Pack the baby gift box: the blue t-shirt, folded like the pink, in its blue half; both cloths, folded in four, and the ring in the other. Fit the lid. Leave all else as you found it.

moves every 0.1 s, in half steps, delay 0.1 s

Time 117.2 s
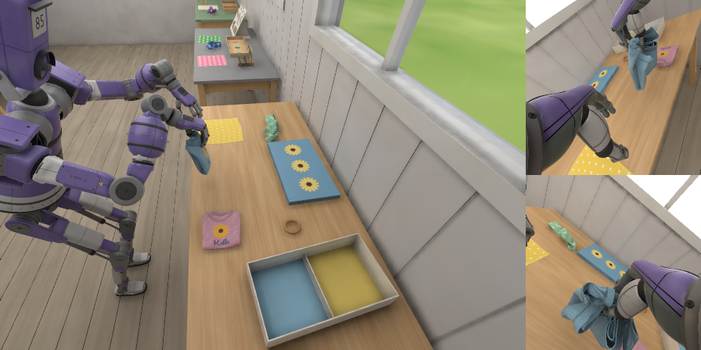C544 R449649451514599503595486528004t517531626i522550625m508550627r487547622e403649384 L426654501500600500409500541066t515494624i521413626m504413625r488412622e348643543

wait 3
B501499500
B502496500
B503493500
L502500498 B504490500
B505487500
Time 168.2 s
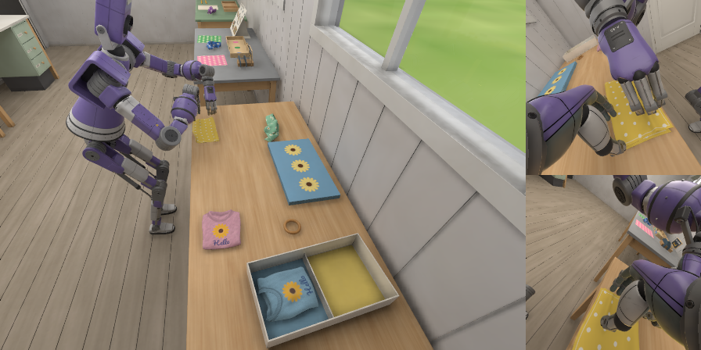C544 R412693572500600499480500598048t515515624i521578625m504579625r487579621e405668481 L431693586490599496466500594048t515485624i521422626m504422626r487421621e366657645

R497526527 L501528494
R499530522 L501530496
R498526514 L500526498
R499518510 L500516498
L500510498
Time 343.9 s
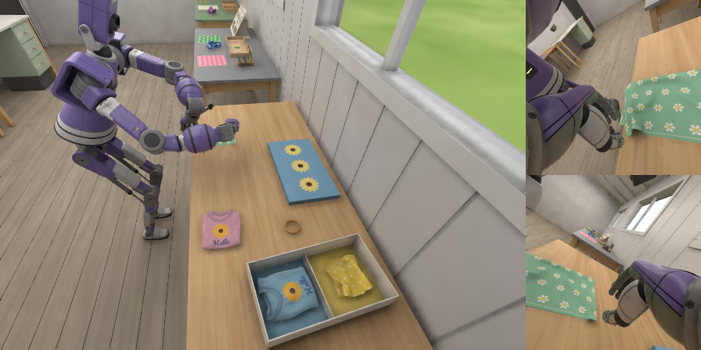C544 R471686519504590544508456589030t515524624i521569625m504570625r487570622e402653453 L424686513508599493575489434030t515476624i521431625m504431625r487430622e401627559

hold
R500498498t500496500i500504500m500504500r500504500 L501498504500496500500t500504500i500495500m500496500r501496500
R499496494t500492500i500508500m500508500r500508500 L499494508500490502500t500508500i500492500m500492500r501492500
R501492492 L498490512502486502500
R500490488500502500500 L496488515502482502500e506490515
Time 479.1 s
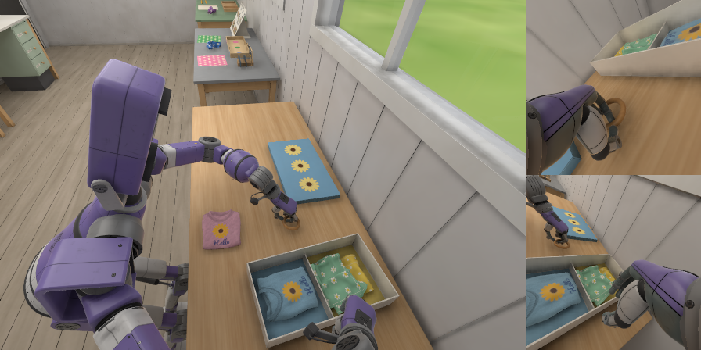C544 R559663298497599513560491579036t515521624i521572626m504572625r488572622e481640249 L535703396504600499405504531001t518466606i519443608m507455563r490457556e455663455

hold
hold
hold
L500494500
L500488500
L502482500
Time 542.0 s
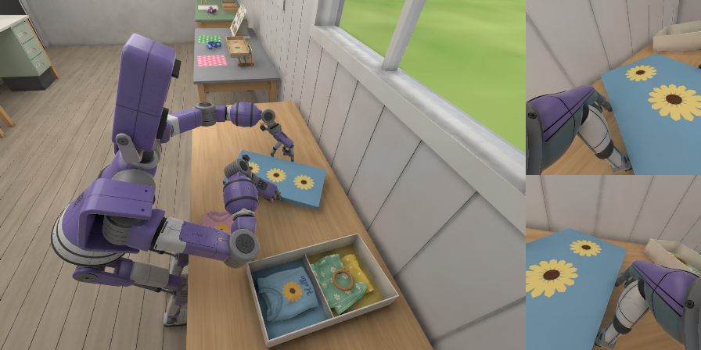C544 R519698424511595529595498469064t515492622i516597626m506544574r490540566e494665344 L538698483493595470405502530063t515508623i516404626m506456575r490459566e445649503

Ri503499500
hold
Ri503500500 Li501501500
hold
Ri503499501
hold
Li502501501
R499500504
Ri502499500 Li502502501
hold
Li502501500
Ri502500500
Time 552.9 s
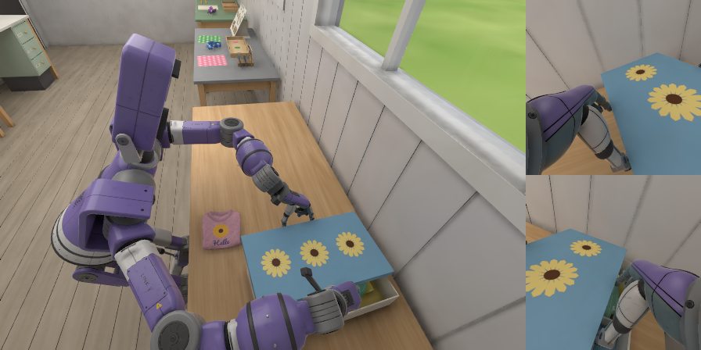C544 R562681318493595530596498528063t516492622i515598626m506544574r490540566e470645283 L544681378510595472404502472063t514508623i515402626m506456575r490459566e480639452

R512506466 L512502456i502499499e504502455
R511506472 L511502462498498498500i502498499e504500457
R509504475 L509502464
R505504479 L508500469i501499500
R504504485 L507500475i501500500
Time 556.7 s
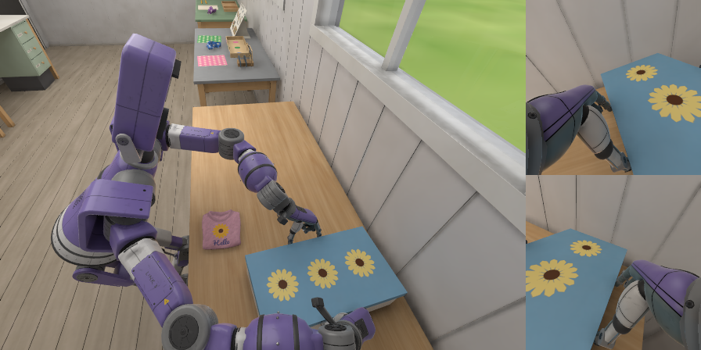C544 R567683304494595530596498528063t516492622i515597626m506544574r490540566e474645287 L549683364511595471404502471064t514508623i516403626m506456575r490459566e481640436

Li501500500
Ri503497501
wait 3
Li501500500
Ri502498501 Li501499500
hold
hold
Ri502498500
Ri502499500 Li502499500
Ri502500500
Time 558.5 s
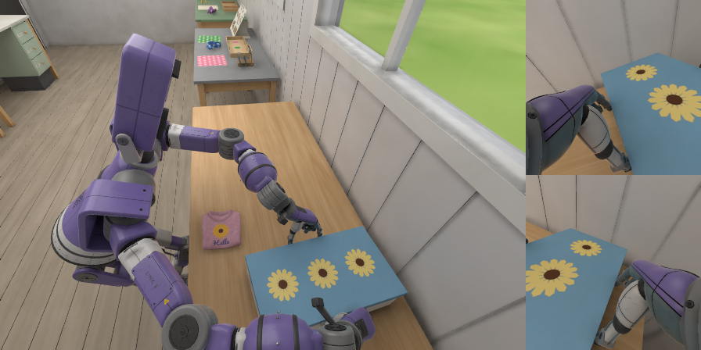C544 R567683304494595530596497529063t516492622i515597626m506544574r490540566e474645287 L549683363511595471404502471064t514508623i516402625m506456575r490459566e481640436

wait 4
Li501499500
hold
hold
hold
Li501499499
Li501498499
hold
hold
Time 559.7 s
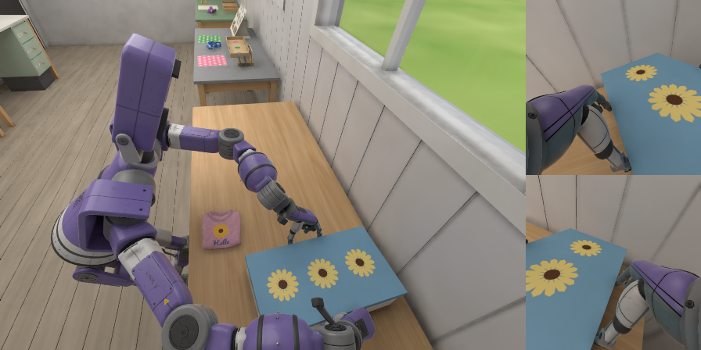C544 R567683304494595530596497529063t516492622i515597626m506544574r490540566e474645287 L549683363511595471404502471064t514508623i515402625m506456575r490459566e481640436

Li501499500
Li501500501
Li502501501
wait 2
Ri503499500
Li501499500
hold
Ri503498501
Ri502497501 Li501499499
Li501498499
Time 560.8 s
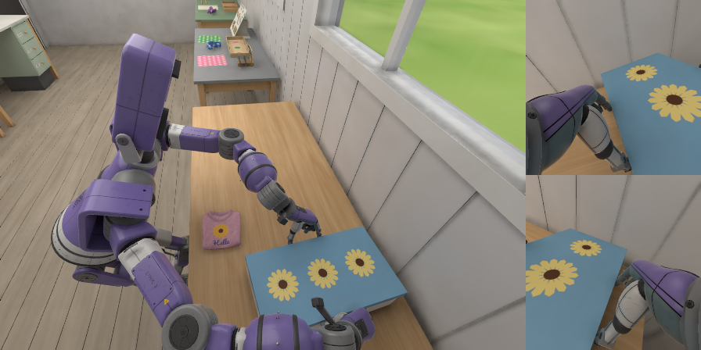C544 R567683304493595530596498528063t516492622i516598625m506544574r490540566e474645287 L549683363511595471404502471064t514508623i515402626m506456575r490459566e481640436

Ri502497501
Ri502497501
Ri502496501 Li502499500
hold
Li502500501
Li501501501
hold
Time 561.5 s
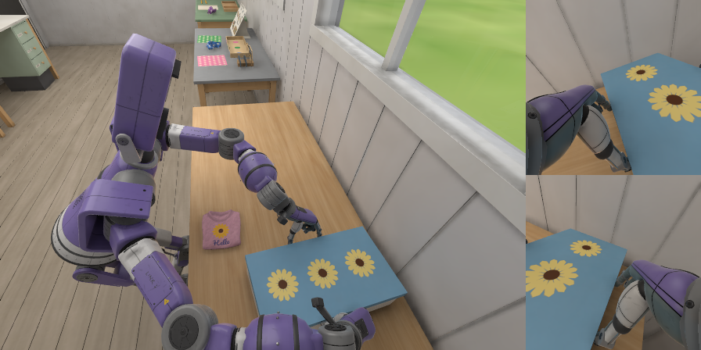C544 R567683304494595530596497528063t516492622i515596626m506544574r490540566e474645287 L549683363511595471404502471064t514508623i516402626m506456575r490459566e481640436

hold
Li501500500
Ri503497501 Li501499500
Li501498499
hold
Li502498499
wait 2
Li501499500
Li501500501
Li501501501
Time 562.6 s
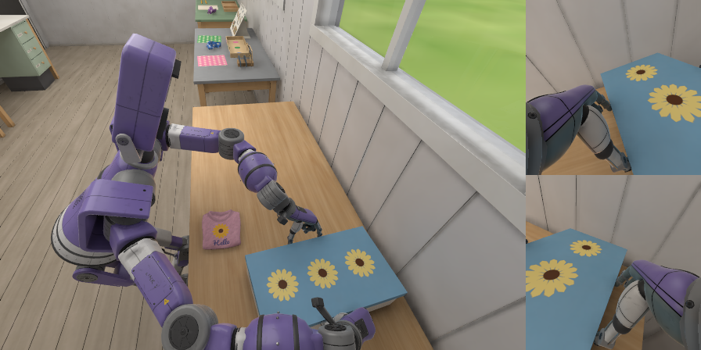C544 R567683304494595530596497528063t516492622i516596626m506544574r490540566e474645287 L549683363511595471404502471064t514508623i516402625m506456575r490459566e481640436

Ri503498501
hold
Ri502498501
Li502499500
Ri502499500
hold
Ri502500500 Li501499500
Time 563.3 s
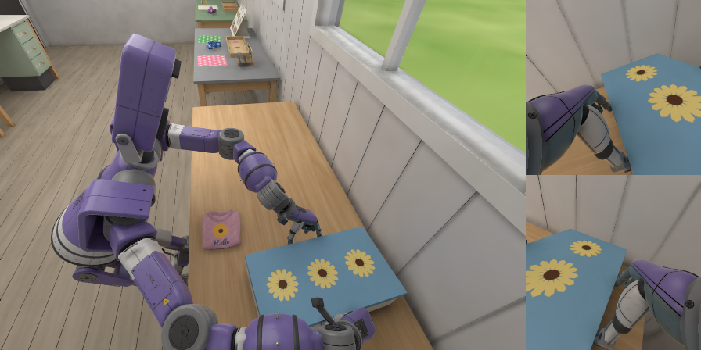C544 R567683304494595530596498528063t516492622i516597626m506544574r490540566e474645287 L549683364511595471404502471064t514508623i516403626m506456575r490459566e481640436

Ri502500500 Li501498499
Ri502500500
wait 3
Ri502499501 Li501500500
Ri502498501
Li501501501
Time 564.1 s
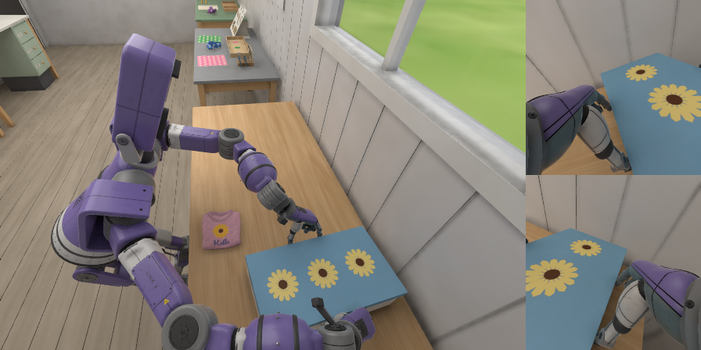C544 R567683304494595530596498529063t516492622i516598626m506544574r490540566e474645287 L549683363511595471404502471064t514508623i515402625m506456575r490459566e481640436

Li502502501
Ri502499500
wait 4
Li501502501
hold
Ri502498501
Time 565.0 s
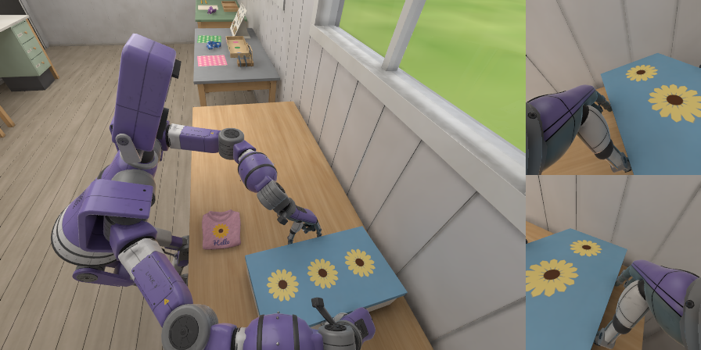C544 R567683304493595530596498529063t516492622i515597626m506544574r490540566e474645287 L549683364511595471404502471064t514509623i516403626m506456575r490459566e481640436

Li501501500
R499504506 L499502496
R499508504 L499504494i502499500
R501510504500496502500 L499506494
R501510504 L499506494500498502500
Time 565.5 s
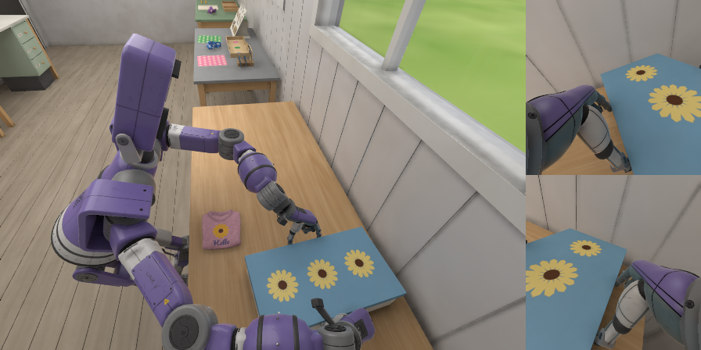C544 R567684303493595530596498529063t516492622i515597626m506544574r490540566e474646287 L548684363511595471404502471064t514509623i515403626m506456575r490459566e481640436

R499510506 L499508494
R499508504i502499500 L499506494i501499500
L499504494
R499502506 Li501499499
Li501498499
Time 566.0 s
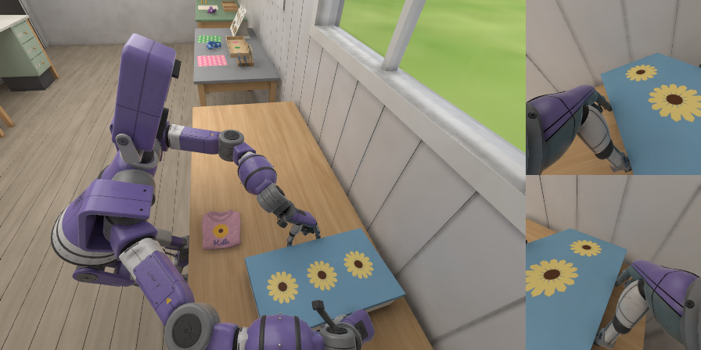C544 R567686303493595530596498530063t516492622i515597626m506544574r490540566e475646288 L548686363510595472405501470064t514508623i515402626m506456575r490459566e481641435

hold
hold
Ri502498501
Li502500500
Ri502497501
Li502501501
Li501502501
Ri503498501
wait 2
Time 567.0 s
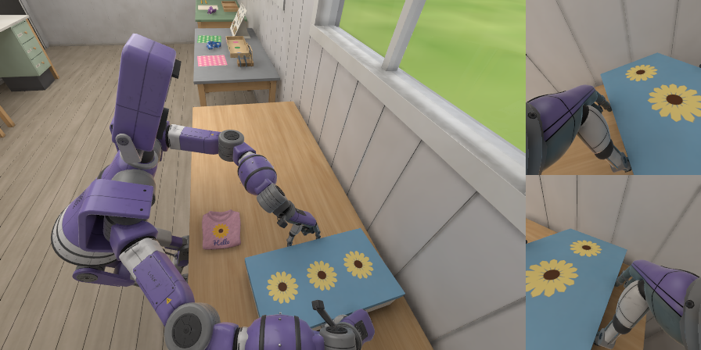C544 R567686303493595530596498530063t516492622i516597626m506544574r490540566e475646288 L548686363510595472405501470064t514509623i515403626m506456575r490459566e481641435

Ri502499500
hold
Ri502500500 Li502501500
hold
hold
hold
hold
Li502502501
hold
Li502503501
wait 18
Ri502499500 Li502502501
hold
R499504504 L499500494
R499506504502498500500i502499501 L499502494498498498500i502502500
R499506504i502498501 L499504494i502501500
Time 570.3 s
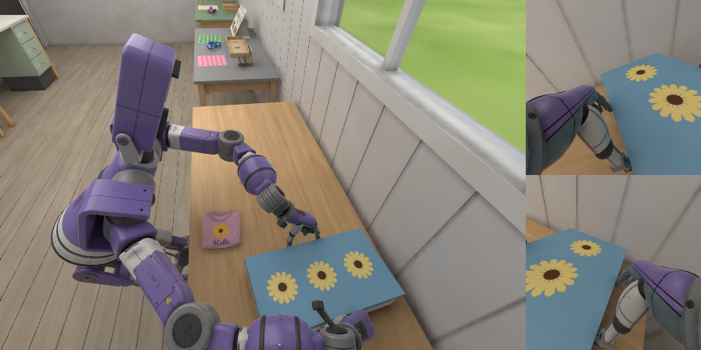C544 R567686303492595530595498530063t516492622i515597625m506544574r490540566e475646288 L548686363511595472405502470064t514509623i516404626m506456575r490459566e481641435

R499506506 L501506496i502500500
R499506506 L501506496
R499506506 L501506496
Li501501500
R499502506
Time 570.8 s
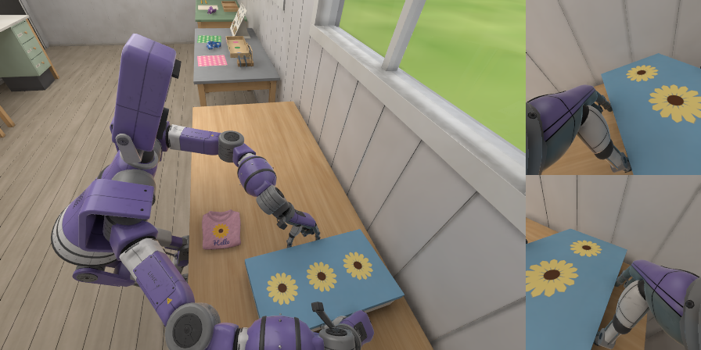C544 R567687303493595530595498530063t516492622i515597626m506544574r490540566e475647288 L548687363511595472405502469064t514509623i516404626m506456575r490459566e481642435

hold
hold
Li501501501
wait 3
Li501501500
Li501500500
Ri503499500 Li501499500
hold
hold
Li500499499
Ri503498501 Li500498499
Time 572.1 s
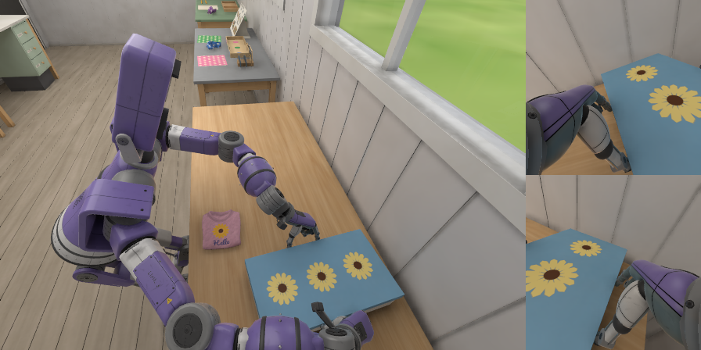C544 R567687303493595530595498530063t516492622i515597625m506544574r490540566e475647288 L548687363511595472405502469064t514509623i516403626m506456575r490459566e481642435

Ri502497501 Li501497499
Ri502497501
Ri502496501 Li501498500
Li501499500
Li501500500
hold
Li502500500
hold
Ri502496501 Li502501501
hold
Ri503496501 Li502502501
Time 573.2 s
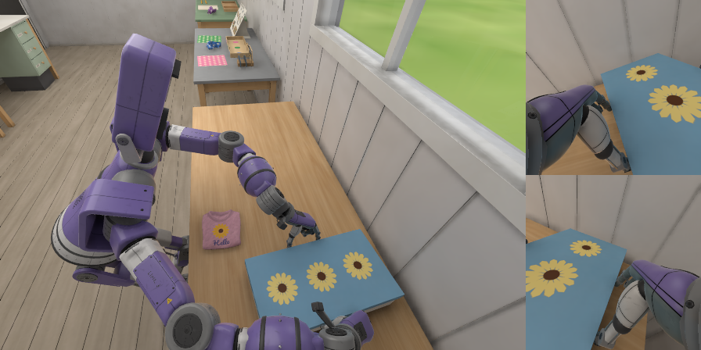C544 R567687303493595530595498530063t516492622i515596626m506544574r490540566e475647288 L548687363511595472405502469064t513508623i515402626m506456575r490459566e481642435

hold
Li501501500
Li501500500
hold
hold
hold
Li502499500
hold
hold
hold
Li501499500
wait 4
R499504506 L499502496
R499508506 L499506496i501498499
R499510506 L501508496
R499510504i502496501 L501508496
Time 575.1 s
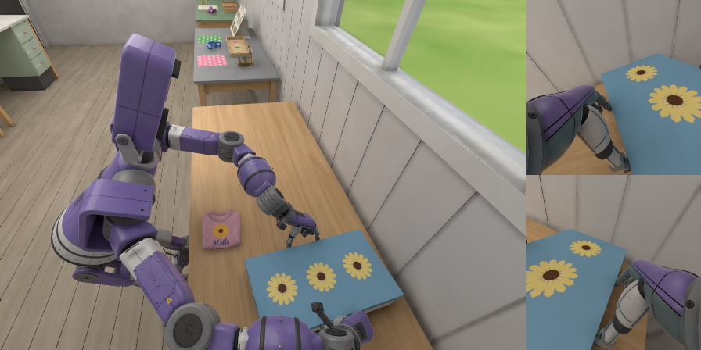C544 R567688303493595530595498530063t516491622i516596626m506544574r490540566e475647288 L548688363511595472405502469064t513508623i515402626m506456575r490459566e481642435

R499510504 L501508496
R497510506 L501508496i501499500
R497510506 L501508496i501500501
R499510506i502497501 L501508496i502501501
R499510506 L502506498i502502501
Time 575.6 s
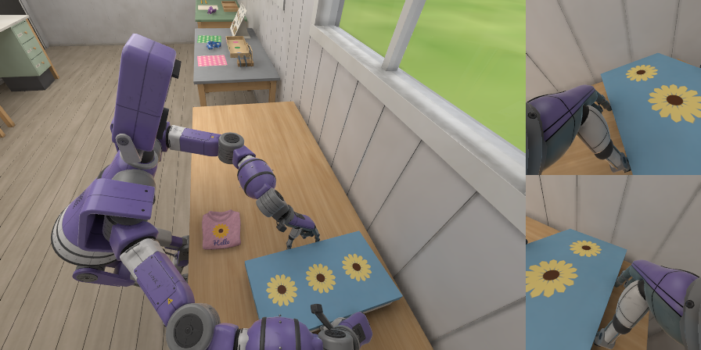C544 R567690303493595530595498530063t516491622i516595626m506544574r490540566e475648288 L548691363511595472405502469064t513508623i515402625m506456575r490459566e481644434

R499510506 L502506498
Ri502498501 Li501500500
hold
Ri502498500 Li501499500
Ri503499500
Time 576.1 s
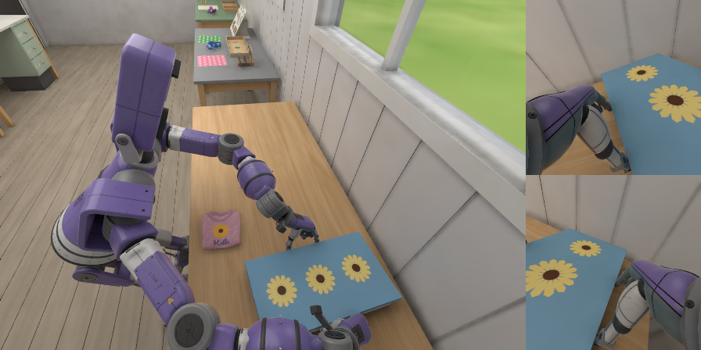C544 R567692303493595530595498530063t516491622i515596627m506544574r490540566e475649289 L548692363511595472405502469064t513509623i515402626m506456575r490459566e481645435

Ri503500500
Ri503501500
Li502499499
Li502498499
R499502508
hold
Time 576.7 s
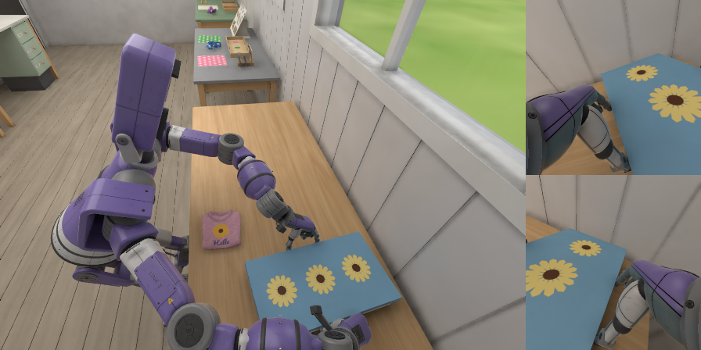C544 R567692303493595530595498530063t516492622i516597626m506544574r490540566e475649289 L548692363511595472405502469064t513509623i516402625m506456575r490459566e481645435

Li501499500
Li501500500
Li501501501
Ri502499501
Li501502501
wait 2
Ri502500500 Li502501500
Ri503501499 Li502500500
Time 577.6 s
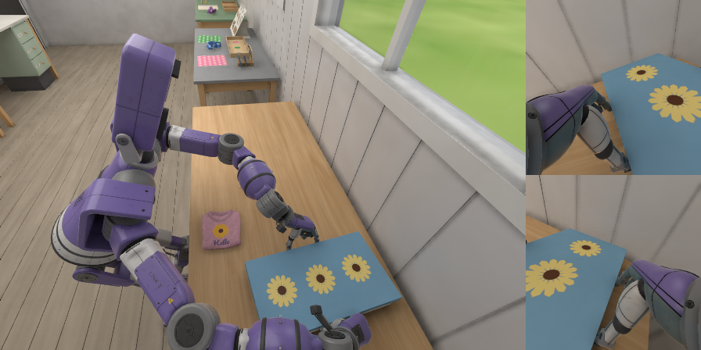C544 R567692303493595530595498530063t516492622i515597626m506544574r490540566e475649289 L548692363511595472405502469064t513508623i515402626m506456575r490459566e481645435

Ri503502499
hold
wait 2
Ri503500501
Ri503499501
Li501501500
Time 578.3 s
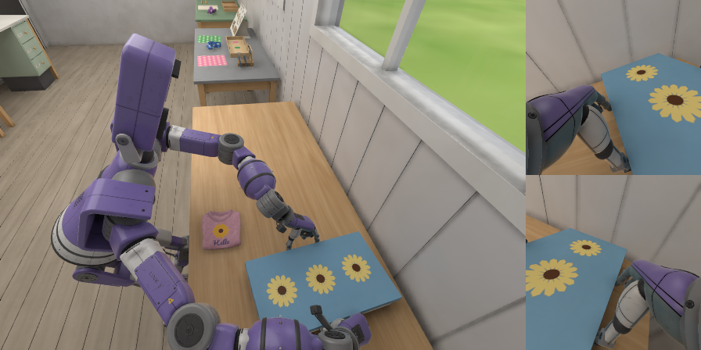C544 R567692303493595530595498530063t516492622i515598626m506544574r490540566e475649289 L548692363511595472405502469064t513508623i515402626m506456575r490459566e481645435

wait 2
Li502501501
Li502502501
hold
R499504506 L499502494
R499506506 L499504494
R499508508 L499506494
R499508508 L501506496
R499508508 L501506496
Ri502499500
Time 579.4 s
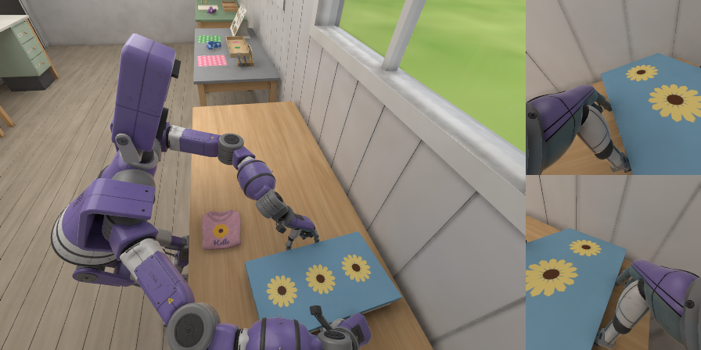C544 R567692303493595530596498530063t516492622i516597626m506544574r490540566e475649289 L548692363511595472405502469064t514509623i516403626m506456575r490459566e481645435

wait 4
Ri502498501
Ri502497501
hold
Ri502497501
Ri502497501 Li501502500
hold
Ri502497501
Li501502501
Li501503501
hold
hold
Ri502498501
hold
Ri502499500 Li501503501
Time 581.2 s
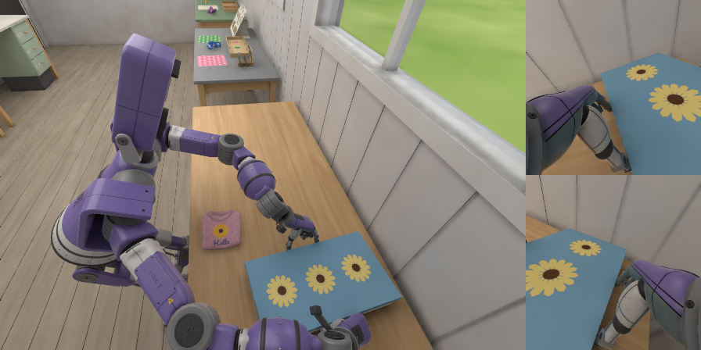C544 R567692303493595530595497530063t516492622i515596626m506544574r490540566e475649289 L548692363511595471405502469064t514509623i515404626m506456575r490459566e481645435

hold
Ri502500500
L499504494
Li501502500
Li501501500
Ri502500500
Ri503500500
Li502501501
hold
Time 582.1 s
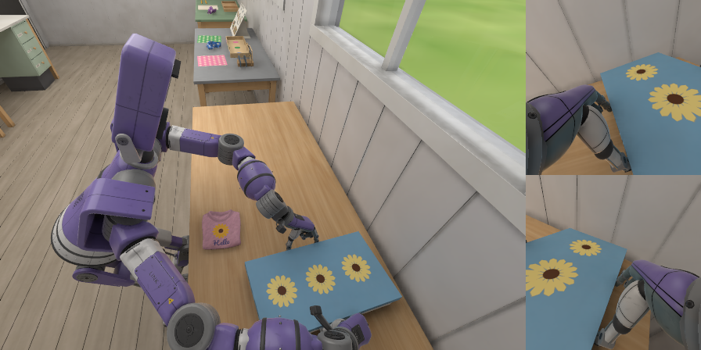C544 R567692303493595530595498530064t516492622i515597626m506544574r490540566e475649289 L548693363511595471405502469063t514508623i515404626m506456575r490459566e481645435

hold
R499504506 L501500494
R499500506 L501496494i501501500
R499496506i502499501 L501494494i501500500
R499494508 L501492494i501499500
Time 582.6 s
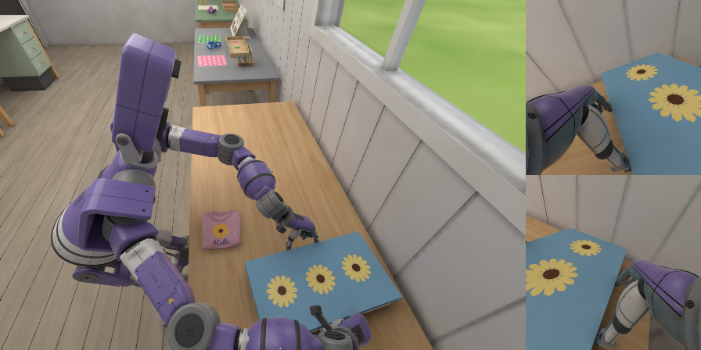C544 R567692303493595530595498530063t515492622i516597626m506544574r490540566e475649289 L548692363511595472405502469063t514508623i515404626m506456575r490459566e481645435

R499494508i502498501 L499490496i502498500
R497494506 L499490496i502498499
R497496506i503499500 Li502498499
R499498506i503500500 Li502497499
hold
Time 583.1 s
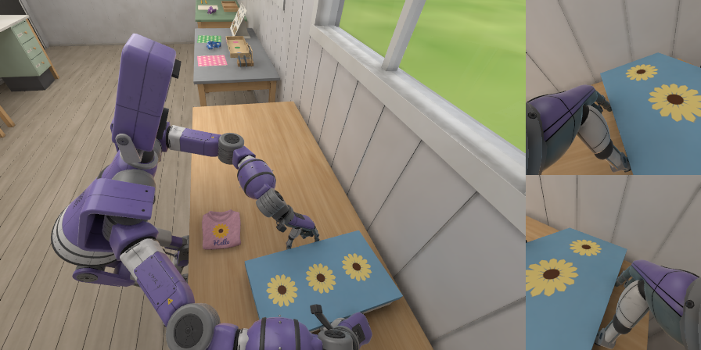C544 R567691303493595530595498530063t515492622i516597626m506544574r490540566e475649288 L548691363511595472405502469064t514508623i515403625m506456575r490459566e481644435

Ri502500500 Li502498500
Li502499500
hold
Li502500500
Ri502499501
Ri502498501
Li502501501
hold
Ri502499500 Li502501501
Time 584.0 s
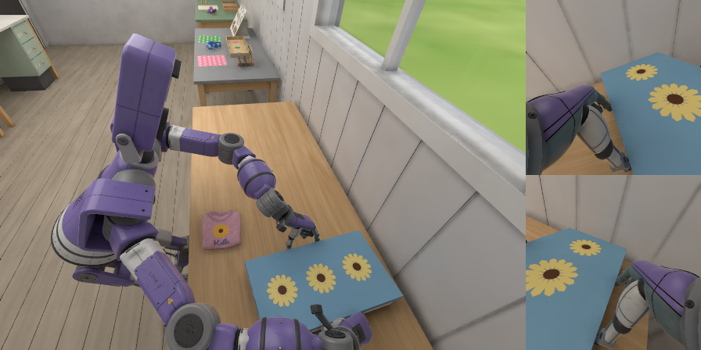C544 R567690303493595530595498530063t515492622i516597626m506544574r490540566e475648288 L548691363511595472405502469063t514508623i516403626m506456575r490459566e481644435

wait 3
Li501499500
Li501499499
Ri502498501 Li501498499
Li501497499
hold
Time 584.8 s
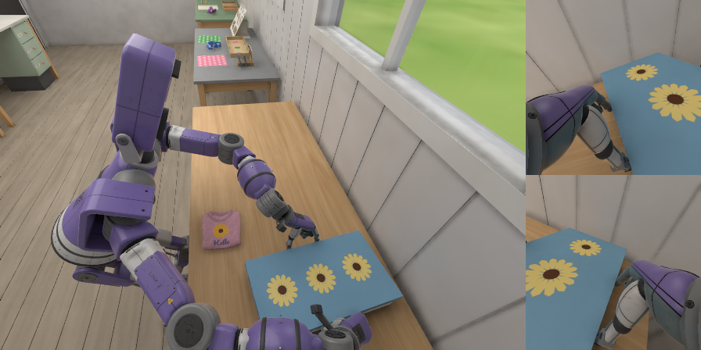C544 R567691303493595530595498530063t515492622i516597626m506544574r490540566e475648288 L548691363511595472405502469063t514508623i515403626m506456575r490459566e481644435

Li502498500
Li502499500
Li502500500
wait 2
Ri502499500 Li502500501
Li502501501
R499496506 L501494496
R499490506e502490498 L501486496e502486498
R497486508 L501482496i501500500
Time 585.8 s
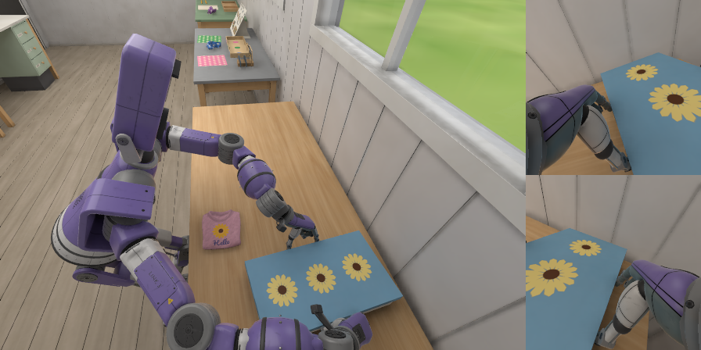C544 R567690303493595530595498530063t515492622i515597626m506544574r490540566e475648288 L548691363511595472405502469063t514508623i516403626m506456575r490459566e481644435

R497484506 L501480496i501499500
R499484506i502498501 L501482494
R499484506 L501480494
R499488506i503497501 L501484496i501498499
L501490496500502500500i502498499
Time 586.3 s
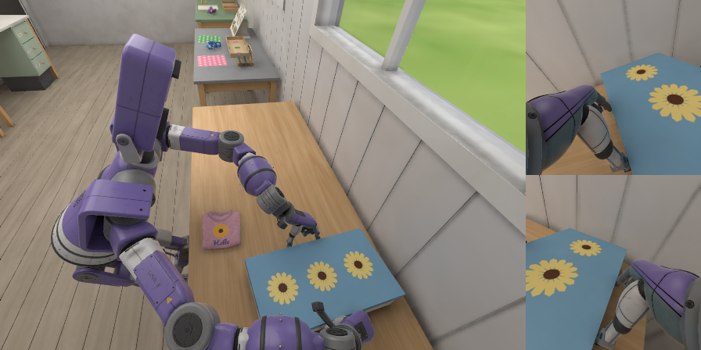C544 R567686303493595530595498530063t515492622i515597626m506544574r490540566e475646288 L548686363511595472405502469064t513508623i515403626m506456575r490459566e481641435

R499498506 Li502497499
hold
Ri503498501 Li502498500
Li502499500
hold
Li502500500
Ri503499500
Li502500501
Li502501501
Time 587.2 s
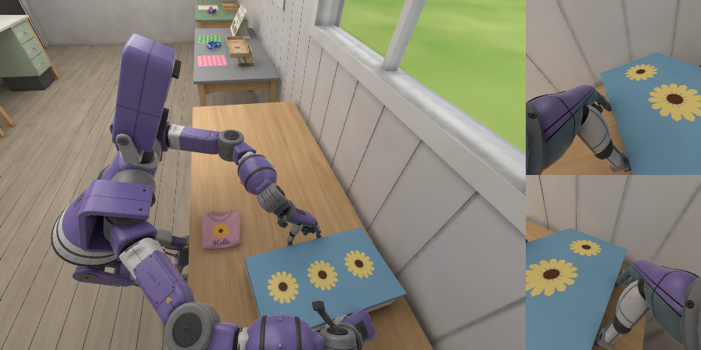C544 R567685303493595530595498530063t515492622i515597626m506544574r490540566e475646288 L548685363511595472405502470064t513508623i515402625m506456575r490459566e481641435

hold
hold
Ri503498501 Li503500500
hold
Li503499500
hold
Ri503498501
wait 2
Ri504498501
hold
Ri504499500 Li502500500
hold
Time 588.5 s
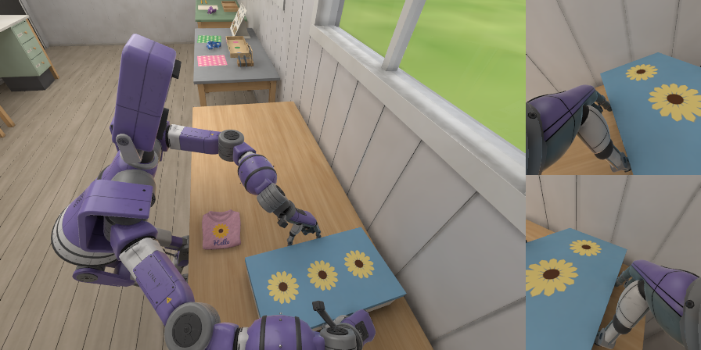C544 R567685303493595530596498529063t515492622i516597626m506544574r490540566e475646288 L548685363511595472405502469064t514508623i516403626m506456575r490459566e481641435

Ri503500500
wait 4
Ri503498501 Li502501501
hold
hold
R499504506 L499502494498500498500
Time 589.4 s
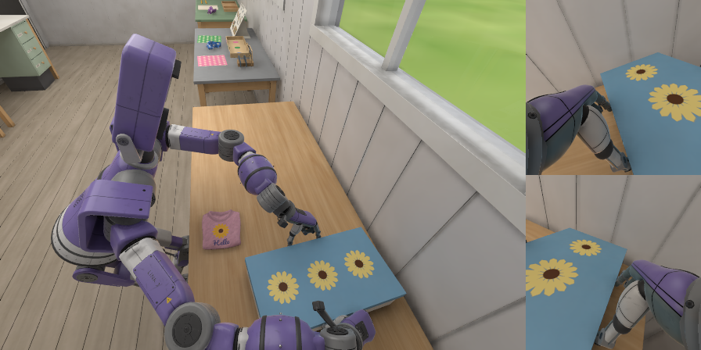C544 R567685303493595530596498529063t515492622i516597626m506544574r490540566e475646288 L548685363511595472405502469064t514508623i515403626m506456575r490459566e481641435

R499506506i503499500 L499506494i502500500
R497508506 L499508494i502499500
R497508506 L499508494i502498499
R499508506 L499506494
R499510506 L501506494i502498499
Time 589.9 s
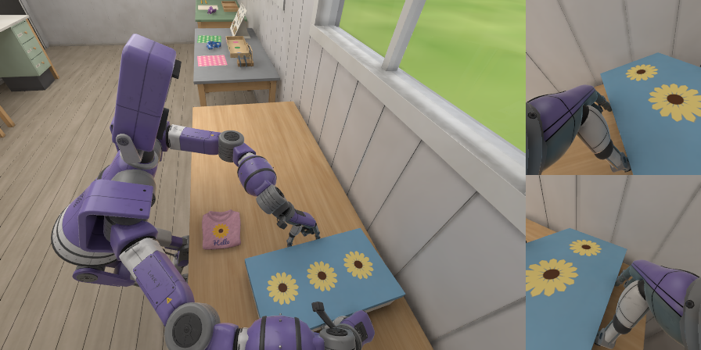C544 R567687303493595530596498530063t515492622i516597625m506544574r490540566e475646288 L548687363511595472405502469064t514508623i515403626m506456575r490459566e481642435

R499512506 L501508494i502498500
R499512506i502498501 L501510494i502499500
R497514506i502497501 L499512496
R497514506 L499512496i502500500
R499514506 L501512494i502501501
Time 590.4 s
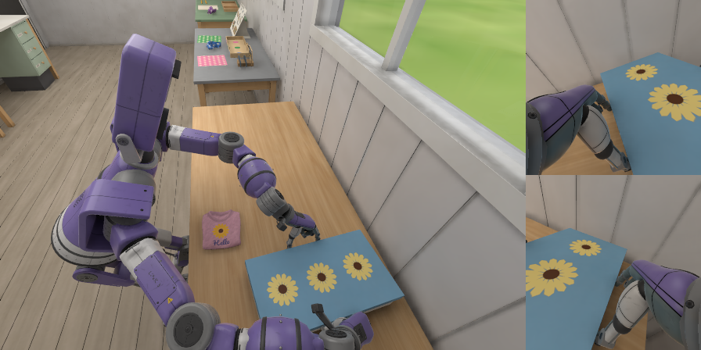C544 R567689303493595530596498530063t515492622i516597626m506544574r490540566e475647288 L548690363511595472405502469064t514508623i516402625m506456575r490459566e481643435

R499514506 L501510494
R499512508 L501508496i502501501
R499508508 L501506496
Li502501500
R497504506 Li502500500
